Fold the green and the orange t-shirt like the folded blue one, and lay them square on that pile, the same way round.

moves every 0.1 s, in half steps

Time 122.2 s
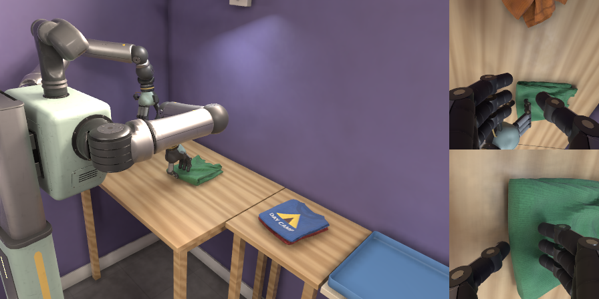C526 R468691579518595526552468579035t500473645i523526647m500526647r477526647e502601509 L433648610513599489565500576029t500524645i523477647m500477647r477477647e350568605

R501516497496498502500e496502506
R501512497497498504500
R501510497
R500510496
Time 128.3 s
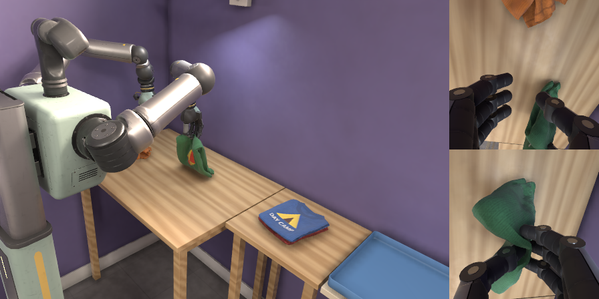C526 R480653595510598515552482583001t500494643i523504644m500512647r477504644e489571513 L433648610513599489565500576029t500524645i523477647m500477647r477477647e350567605

R517454512498496501500e471474510
R517454512498496501500e474482511
R519458511498496501500e471482510
R519460511499496503500e468478512
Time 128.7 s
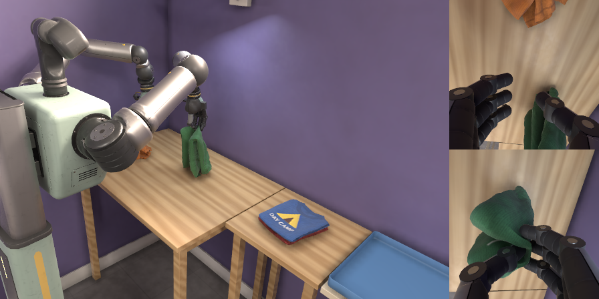C526 R484644598508599514550484585001t500494643i523504644m500512647r477503644e484565514 L433648610513599489565500576029t500524645i523477647m500477647r477477647e350567605

R517462507498496501500e468484512
R514466506498496501500e471492514
R512472505498496501500
R508480503
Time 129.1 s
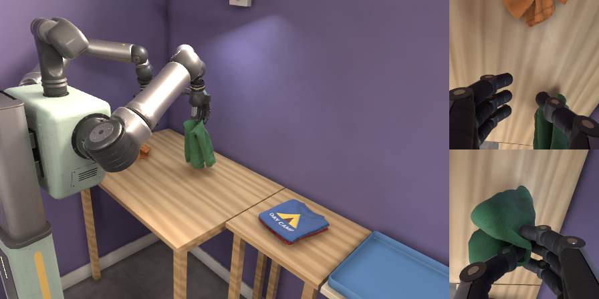C526 R486637600506599513548486587001t500494643i523504644m500512647r477503644e478562516 L433648610513599489565500576029t500524645i523477647m500477647r477477647e350567605

R506488499
R503494496
R500496496 L500498496
hold
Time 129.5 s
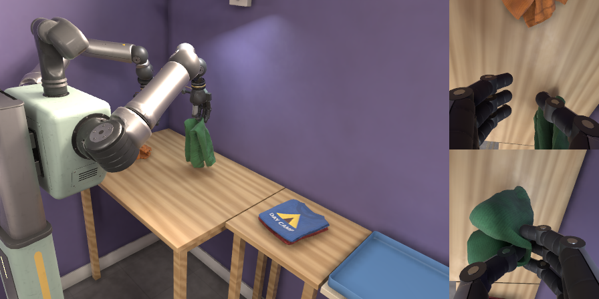C526 R487636601506599512548486587001t500494643i523504644m500512647r477503644e477562516 L433648610513599489565500576029t500524645i523477647m500477647r477477647e350567605

hold
hold
hold
hold
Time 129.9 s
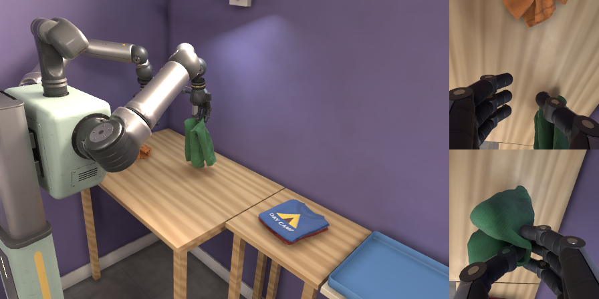C526 R487636601506599512548486587001t500494643i523504644m500512647r477503644e477562516 L433648610513599489565500576029t500524645i523477647m500477647r477477647e350567605

R501500493
hold
hold
hold
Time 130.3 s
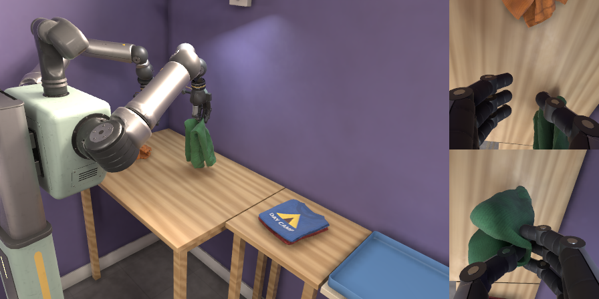C526 R487637600506599512548486587001t500494643i523504644m500512647r477503644e477562516 L433648610513599489565500576029t500524645i523477647m500477647r477477647e350567605

hold
hold
hold
hold
